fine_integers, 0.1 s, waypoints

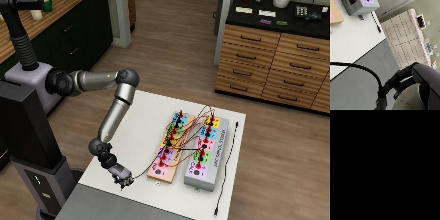R -173 -513 155, -26 -4 -96, 5 -100 3, 2, tips 13 28 90, 15 48 92, 5 38 52, -8 37 46. Base. Camera -705 -875 1185, 68 24 -69, 34 -94 1
-17330,-51285,15528,30805,749,-4108,228,1336,2824,9036,1537,4820,9202,545,3804,5234,-831,3678,4646,0,0,0

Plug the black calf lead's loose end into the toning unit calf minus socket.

-12209,-56607,17357,31074,387,17,0,1536,4124,8336,1836,3520,8402,547,3802,5243,-830,3686,4648,35,4,0
